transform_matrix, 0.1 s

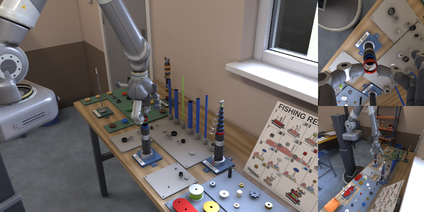R 462 -156 193, 4 2 -100, 94 35 5, 24, tips 0 -26 159, 30 95 177, 0 21 160, -30 95 176. Base. Camera -266 -850 763, 68 57 -46, 63 -78 -4
matrix: -0.352 0.935 0.043 0.462 0.936 0.351 0.016 -0.156 0.000 0.046 -0.999 0.193; gripper: 0.024; thumb: 0.000 -0.026 0.159; index: 0.030 0.095 0.177; middle: 0.000 0.021 0.160; ring: -0.030 0.095 0.176
base: 0.000 0.000 0.000

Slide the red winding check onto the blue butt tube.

matrix: -0.354 0.934 0.042 0.463 0.935 0.353 0.016 -0.157 0.000 0.045 -0.999 0.187; gripper: 0.009; thumb: 0.000 -0.019 0.155; middle: 0.000 0.009 0.155
